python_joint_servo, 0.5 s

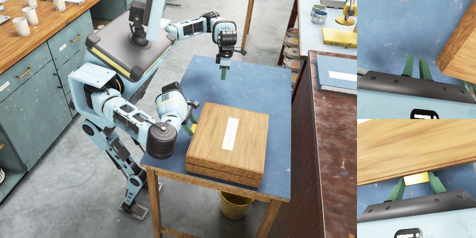R joints 114 23 -98 136 -125 93 -74, 381 -48 86, 45 6 -89, 13 -99 0, 60. L joints 116 62 -77 124 -84 100 -102, 415 277 177, 0 0 -100, 26 -97 0, 16. Torso joints 393. Base. Camera 702 -931 996, -30 68 -67, 91 41 0
right.servo_j([1.990, 0.396, -1.710, 2.369, -2.181, 1.629, -1.285])
right.gripper.move(0.060)
left.servo_j([2.033, 1.078, -1.339, 2.166, -1.466, 1.752, -1.787])
left.gripper.move(0.016)
torso.move(0.393)
base.move(0.000, 0.000, 0.000)

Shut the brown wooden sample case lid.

right.servo_j([1.979, 0.396, -1.715, 2.354, -2.180, 1.615, -1.295])
right.gripper.move(0.052)
left.servo_j([2.032, 1.079, -1.339, 2.165, -1.467, 1.752, -1.788])
